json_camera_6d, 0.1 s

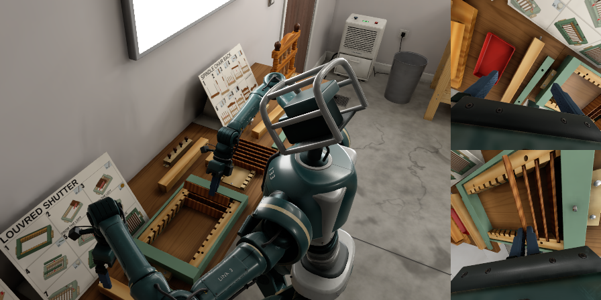R -44 150 1365, -25 94 22, 39 -11 91, 6. L -291 309 1024, -3 78 63, 21 -61 76, 110. Base. Camera 1075, 3 -78 -63
{"right": {"position": [-0.044, 0.150, 1.365], "rotation": [-0.884, -0.319, 0.342, 0.393, -0.108, 0.913], "gripper": 0.006}, "left": {"position": [-0.291, 0.309, 1.024], "rotation": [-0.978, -0.153, 0.143, 0.207, -0.612, 0.764], "gripper": 0.110}, "base": [0.000, 0.000, 0.000]}

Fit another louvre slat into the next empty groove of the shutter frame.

{"right": {"position": [-0.054, 0.176, 1.370], "rotation": [-0.876, -0.345, 0.338, 0.388, -0.087, 0.917], "gripper": 0.000}, "left": {"position": [-0.291, 0.309, 1.024], "rotation": [-0.978, -0.153, 0.143, 0.207, -0.612, 0.763], "gripper": 0.110}, "base": [0.000, 0.000, 0.000]}
